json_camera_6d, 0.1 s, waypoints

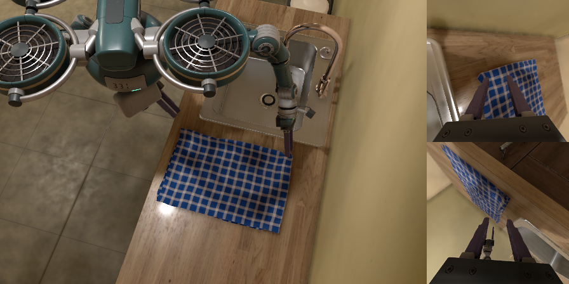R -146 -114 1584, 70 69 19, 19 -44 88, 40. L 276 31 1516, 10 90 43, -35 43 -83, 40. Camera 1458, 0 -44 -90
{"right": {"position": [-0.146, -0.114, 1.584], "rotation": [-0.692, 0.573, 0.439, 0.193, -0.440, 0.877], "gripper": 0.040}, "left": {"position": [0.276, 0.031, 1.516], "rotation": [0.932, 0.067, -0.356, -0.349, 0.431, -0.832], "gripper": 0.040}}

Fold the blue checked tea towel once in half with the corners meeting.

{"right": {"position": [-0.164, -0.138, 1.571], "rotation": [-0.685, 0.573, 0.449, 0.200, -0.445, 0.873], "gripper": 0.040}, "left": {"position": [0.266, 0.062, 1.491], "rotation": [0.864, 0.134, -0.485, -0.487, 0.463, -0.741], "gripper": 0.040}}
